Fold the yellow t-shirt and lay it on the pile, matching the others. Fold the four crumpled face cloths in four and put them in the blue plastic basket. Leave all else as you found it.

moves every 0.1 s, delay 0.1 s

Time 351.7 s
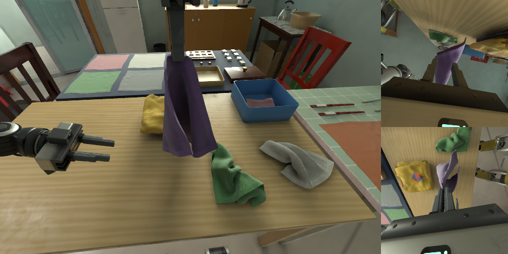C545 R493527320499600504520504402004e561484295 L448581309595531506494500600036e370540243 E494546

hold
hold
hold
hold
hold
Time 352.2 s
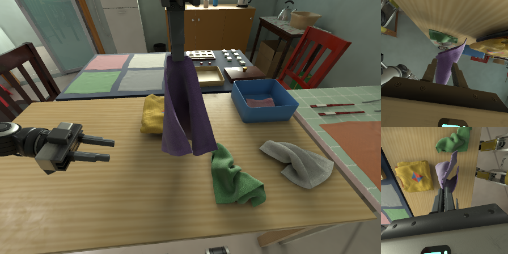C545 R493527320499600504520504402004e561484295 L448581309595531506494500600036e370540243 E494546

hold
hold
hold
hold
hold
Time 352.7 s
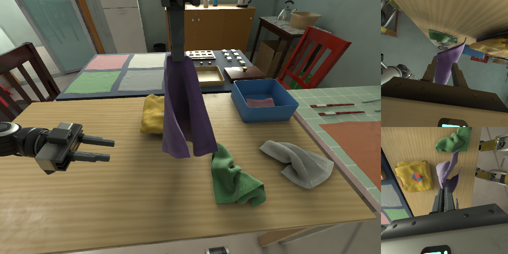C545 R493527320500600504520504402004e561484295 L448581309595531506494500600036e370540243 E494546

hold
hold
hold
hold
hold
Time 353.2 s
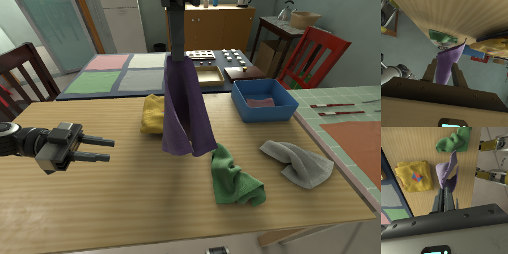C545 R493527320500600504520504402004e561484295 L448581309595531506494500600036e370540243 E494546

hold
hold
hold
hold
hold
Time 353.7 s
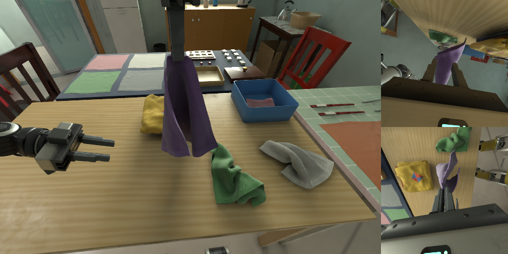C545 R493527320500600504520504402004e561484295 L448581309595531506494500600036e370540243 E494546

hold
hold
R500500499500494500500
R500500499500488499500
R500500499500485499500
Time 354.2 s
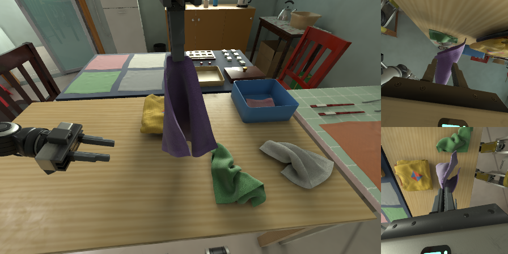C545 R494527320499600504526504404004e561484295 L448581309595531506494500600036e370540243 E494546

R500500498500483499500
R501500498500481499500
R501500499500481500500
R501500499500481500500
R501500498500481499500
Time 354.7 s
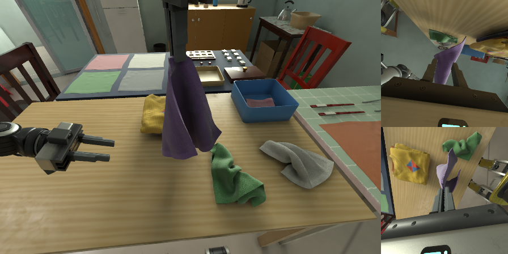C545 R494527319499600504556503417004e561486296 L448581309595531506494500600036e370540243 E494546

R500500498500482499500
R500500498500482499500
R501500499500481499500
R501500499500481500500
R501501498500482500500
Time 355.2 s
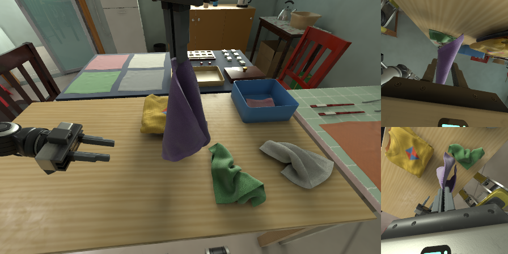C545 R494527319500600504581502442004e562488298 L448581309595531506494500600036e370540243 E494546

R501501498500482499500
R500500498500481499500
R500500499500481499500
R501501499500482500500
R501500498500482500500
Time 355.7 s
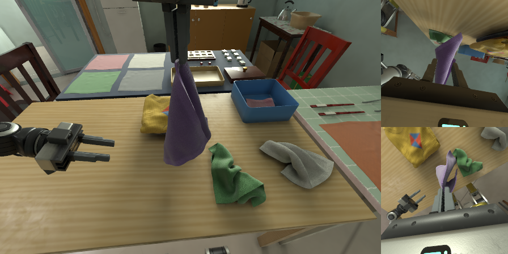C545 R494528318500600504596501473004e562491299 L448581309595531506494500600036e370540243 E494546

R501500498500482499500
R500501498500481499500
R500501499500481499500
R501501499500482499500e501500500
R501501498500482500500e502496497
